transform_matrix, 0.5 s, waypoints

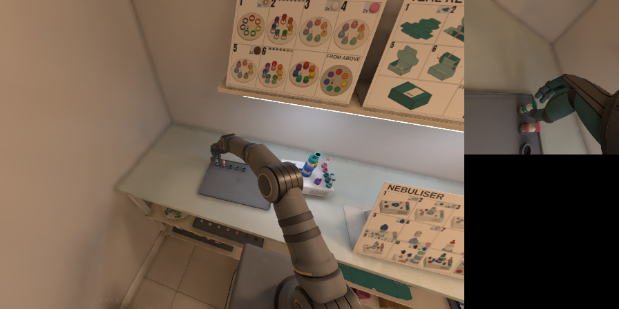R 534 424 68, 0 0 -100, 65 76 0, 23, tips 12 22 105, 20 57 106, 5 57 105. Base. Head 17 49. Camera 15 183 734, 63 19 -75, 29 -96 0
matrix: -0.761 0.648 0.003 0.534 0.648 0.761 -0.003 0.424 -0.004 0.000 -1.000 0.068; gripper: 0.023; thumb: 0.012 0.022 0.105; index: 0.020 0.057 0.106; middle: 0.005 0.057 0.105
base: 0.000 0.000 0.000
head: 0.299 0.849

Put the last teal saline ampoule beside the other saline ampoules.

matrix: -0.762 0.648 0.001 0.534 0.648 0.762 0.005 0.424 0.002 0.005 -1.000 0.045; thumb: 0.012 0.021 0.105; index: 0.020 0.058 0.106
